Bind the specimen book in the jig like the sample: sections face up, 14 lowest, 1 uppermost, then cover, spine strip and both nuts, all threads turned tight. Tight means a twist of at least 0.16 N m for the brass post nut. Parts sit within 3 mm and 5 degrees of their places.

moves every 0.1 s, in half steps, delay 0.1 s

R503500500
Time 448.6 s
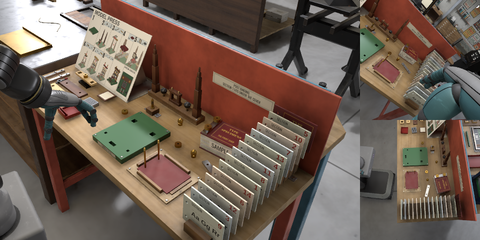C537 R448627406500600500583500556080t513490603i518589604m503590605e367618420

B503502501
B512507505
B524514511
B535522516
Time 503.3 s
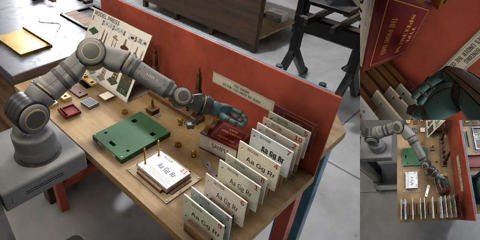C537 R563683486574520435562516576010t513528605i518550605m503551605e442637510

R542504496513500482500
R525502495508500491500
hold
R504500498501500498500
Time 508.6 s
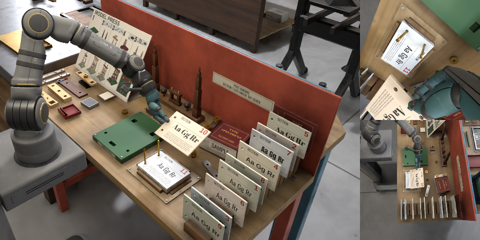C537 R499680483559507420510598516000t515534604i518545605m503544605e405611509

R440546494474504531500
R450552495479504525500t503532481
R470558496489504517500
R484560497495502509500
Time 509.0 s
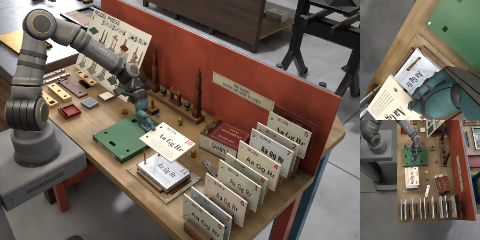C537 R488689482556505418493600501000t514534604i518545605m503544605e404613512

R497548497
R500532500
R503516500500500500500
hold
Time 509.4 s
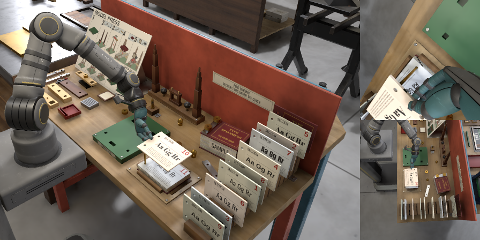C537 R487697482556505417490600500000t514534604i518545605m503544605e407617517

R501500498
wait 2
Rt502532482
hold
R500502500499500504500
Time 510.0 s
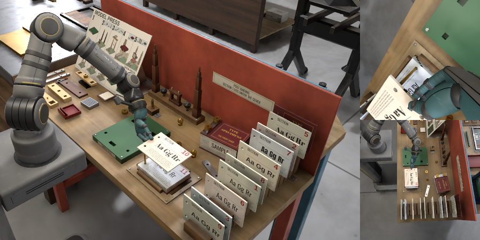C537 R487697481556505417490600500000t514534604i518545605m503544605e407618517

R500504500498502509500
R500508500497502510500
R500512500
R500516500499500504500
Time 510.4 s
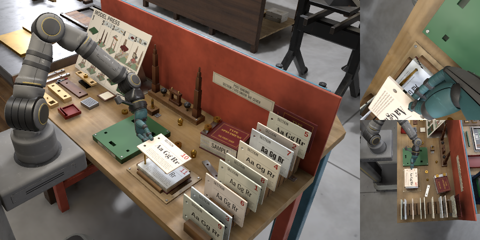C537 R487698481555507417486599499000t513533604i518544605m503544605e409618517

R501514498
R501510498
hold
hold
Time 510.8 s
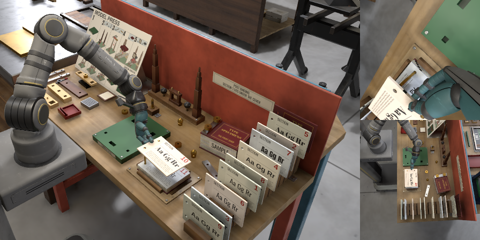C537 R487700481555507417484599498000t513533604i518544605m503544605e410619518

hold
R502512501501500498500
R500526500503500497500e500520518
R500542500504500495500
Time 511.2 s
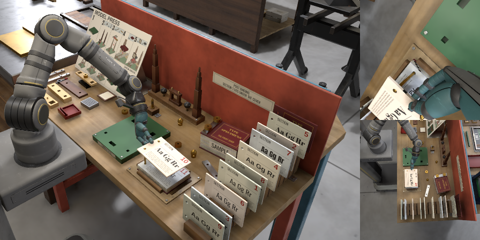C537 R487702482555507417485599499000t513533604i518544605m503544605e410619518

R501546498505500494500
R501540498505500494500
R501530498
R500516500
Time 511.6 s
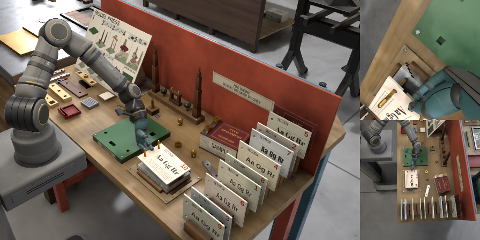C537 R487709481555508417488599501000t513533604i518544605m503544605e411625523

hold
hold
R501500498
hold
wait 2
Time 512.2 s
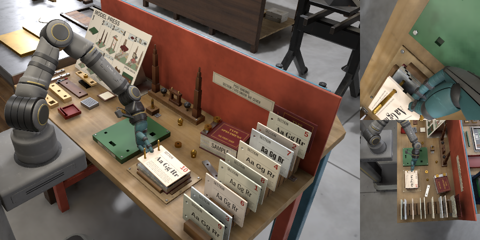C537 R487711482555508417489599502000t513533604i518544605m503544605e412626524

Rt501518492i499489495m500495497
Rt500501500i500499500m500499500
Rt500499500i500501500m500501500
Rt500499500i500502500m500502500
Rt500499500i500502500m500503500
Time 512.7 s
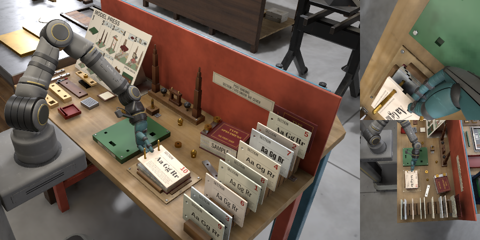C537 R487711482555508417489599502001t513531605i518545605m503545605e412626524

Rt500499499i500503500m500504500
Rt500498499i500503500m500505500
Rt500498499i500501500m500506501
hold
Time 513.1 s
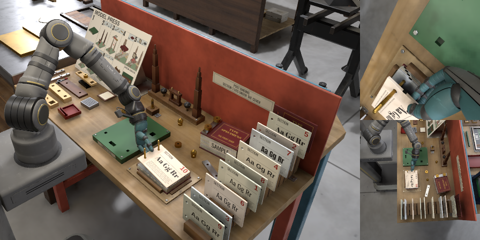C537 R487711482555508417489599502006t513529604i518549605m503546603e412626524

Rm500507502
R499502502m500507502
R496502505
R491498511m500507503
R487492515503500497500
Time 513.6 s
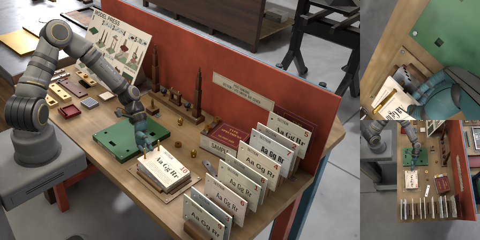C537 R486711482555508417489599502008t513528604i518549605m504549604e411626524

R485472518506500492500
R487442515513500485500
R495416506521500478500m500497499
R501404496527500473500t500500501i500501500m500496499
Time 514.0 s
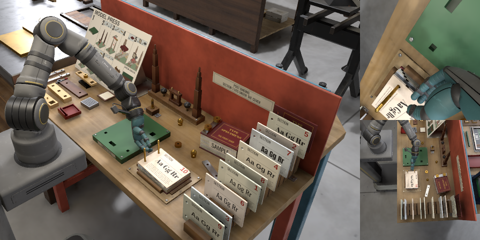C537 R484706485556508417493600505011t513528604i518549605m504554606e406622521

R515414476530500470500m500497499
R531436453531500469500
R548458430531500469500i500501500
R558474418531498469500
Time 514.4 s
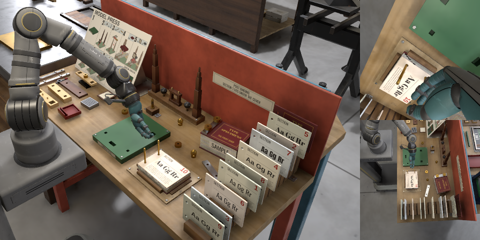C537 R486691482558514419510597524009t513528605i518549605m504551605e398610509

R564482410531498469500
R566486409531498469500
R566488409531498469500
R563490409531498469500
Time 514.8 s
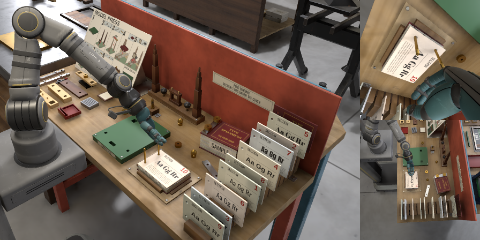C537 R497687466561518423528586543010t513528605i518550605m504550605e401609506

R553496414531498469500e570512494
R540506424531498469500e572516492
R524518437530500467500e571524496
R511528446530500467500e571530499
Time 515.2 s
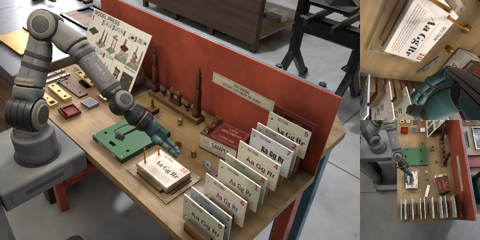C537 R507687451566521428543569559010t513528605i518550605m504550605e413611505

R503534453530502467500
R499536455530500467500
R497536456530500467500
R497536456530500467500
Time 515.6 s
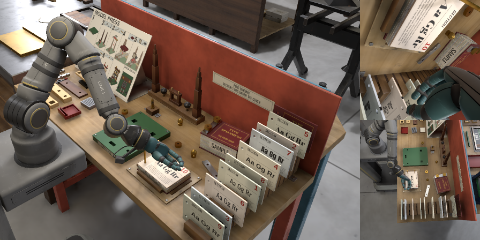C537 R508692442569521431555547569010t513528605i518550605m504550605e427617504

R497536456531502469500
R499536455531502469500
R500536456530500470500
R503536456526500472500
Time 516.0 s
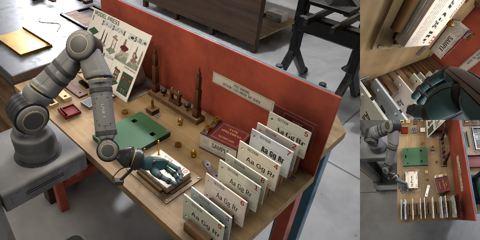C537 R508699434572519434563521575010t513528605i518550605m504550605e441625497

R509536458521500478500
R518534460512500486500
R524526465505500494500
R524516471
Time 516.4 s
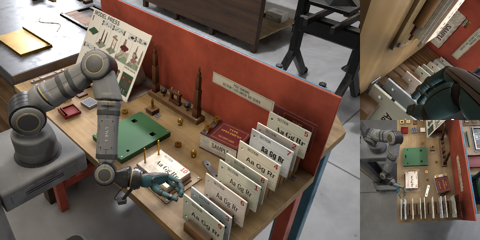C537 R509705426575518436565501576010t513528605i518550605m504550605e452635487

R521506478
R514502486
R509500492500500500500
hold
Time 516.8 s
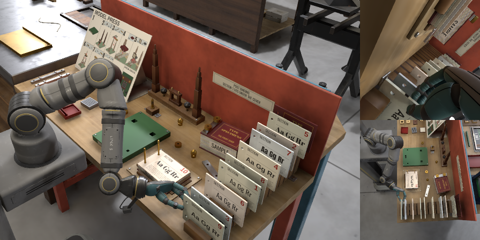C537 R513707421575517436565500576010t513528605i518550605m504550605e454638483

hold
hold
Rt500504500i500498500m500498500
Rt500506500i500495500m500495500
Rt500506500
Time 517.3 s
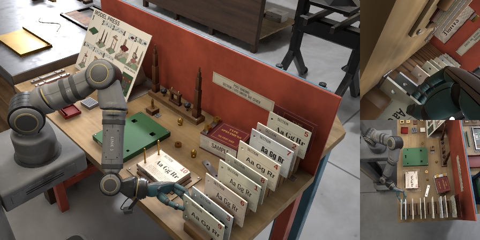C537 R513707421575517436565500576008t513529605i518550605m504550605e454639483

Rt500506500i500495500m500495500
Rt500503499i500499500m500499500
Rt501515494i499491496m500496498
Rt503528486i499483491m500492495
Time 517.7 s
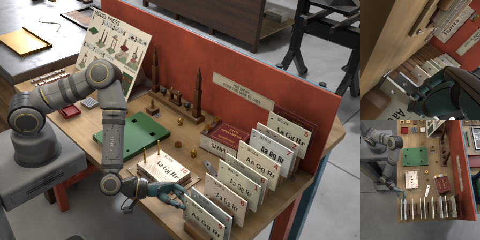C537 R513707421575517436565500576002t513532606i518546606m504546606e454639483

Rt505534479i498478487m501488493
R500498503t505533480
R499488504t505533480i500477488m500488493
R496472505i498478488
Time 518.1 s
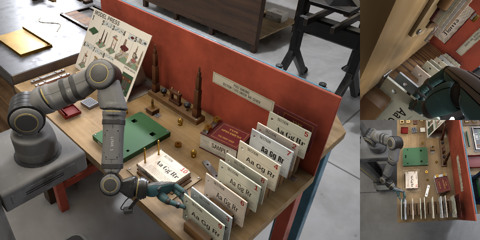C537 R513707421575517436565500576000t513535604i518545605m507546605e454639483

R492448509m498487493
R488424514
R483410520497500503500
R481408523491500508500
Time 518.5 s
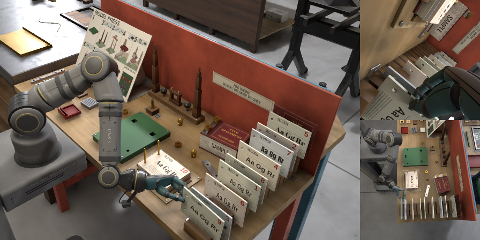C537 R512699422575517436565500576000t513535604i518545605m504546605e450632485

R478416526484500516500
R478430529476500522500e413434545
R479450535473502527500e414448550
R479468540468504528500
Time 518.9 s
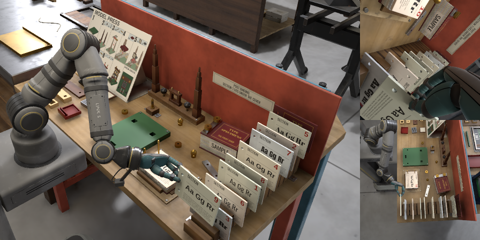C537 R508684427574518435564512576000t513535604i518545605m504546605e436618492

R482486547467504530500
R485496552467506530500
R488502555467506530500
R487506557466506529500
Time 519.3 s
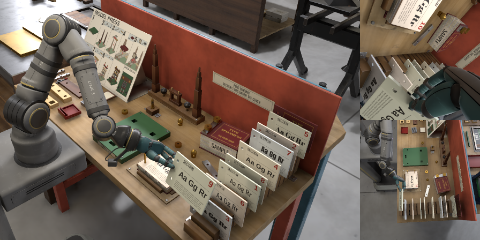C537 R504680434569518430561538569000t513535604i518545605m504546605e422613502

R487506557466506529500
R487506557467506527500
R487506557468506528500
R487506557468506528500
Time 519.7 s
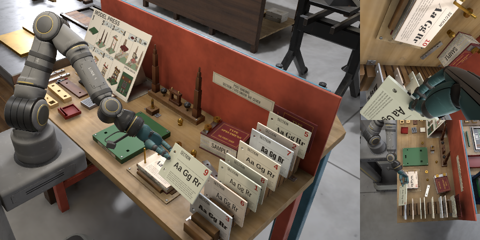C537 R502681444563514424554562556000t513535604i518545605m504546605e412616514

R484508557467504530500
R484508557469504531500
R479510556470502533500
R479508556472500534500
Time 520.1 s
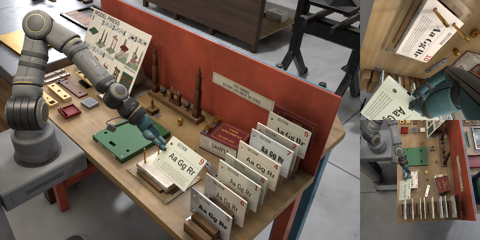C537 R498683455558510419542581541000t513535604i518545605m504546605e403615515

R478510557472500534500
R478508557473500535500
R478510557473500535500
R477510556474498538500
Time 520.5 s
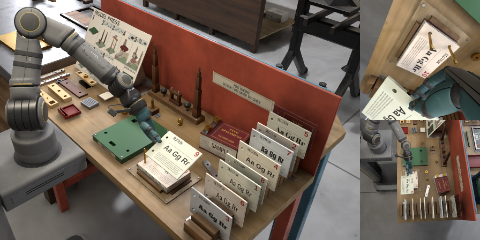C537 R494684465557507418524594525000t513535604i518545605m504546605e401610508

R475510558472498537500
R477510556473498535500
R479518550477500530500
R484530541481500526500
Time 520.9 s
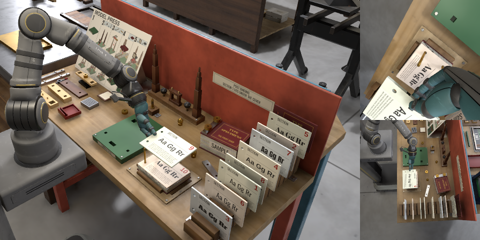C537 R489686477556506418499600507000t513535604i518545605m504546605e404610508

R488544527487500518500
R494552513
R499546504
R502532501
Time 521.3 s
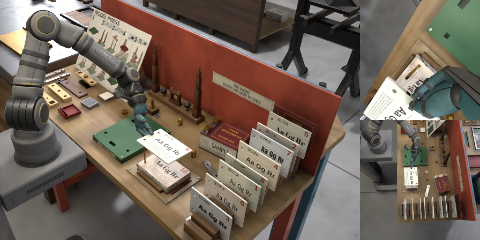C537 R487693481556506417489599499000t513535604i518545605m504546605e407615513

R501516498
R501506498
Rt505532481m500486492
hold
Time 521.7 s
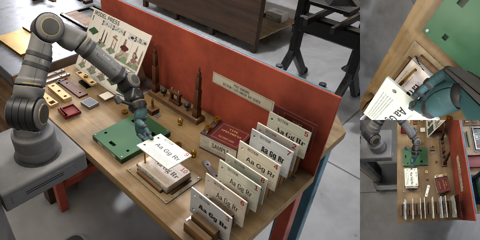C537 R487697482556506417489599499000t513535604i518545605m504546605e408617516

hold
R501500498504502498500
R501500498508502496500
R503500497512504495500
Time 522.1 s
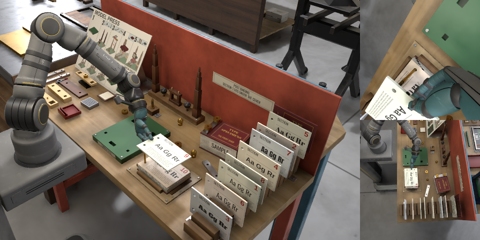C537 R487697482556506417489599500000t514535604i518545605m506545605e408617516

R503500497514504493500
R501506498
R503510500505500497500
R502514501
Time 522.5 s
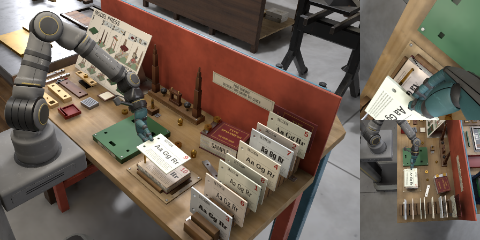C537 R487698481554511416493599508000t514535604i518545605m506545605e408615514

R503514500
hold
R501504498
hold
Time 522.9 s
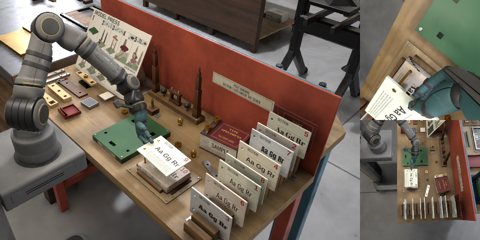C537 R487700481554511417493599508000t514535604i518545605m506545605e409616515

hold
R500512500
R500524500500500503500
R500536500502500504500
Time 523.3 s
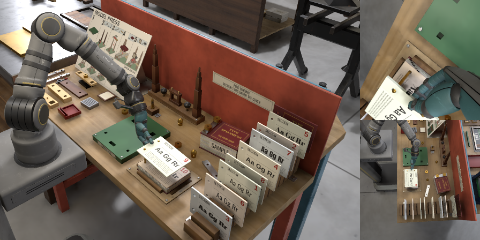C537 R487701481554511417493599508000t514535604i518545605m506545605e409617515

R502540501501500506500
R500536500
R500528500
R501516498
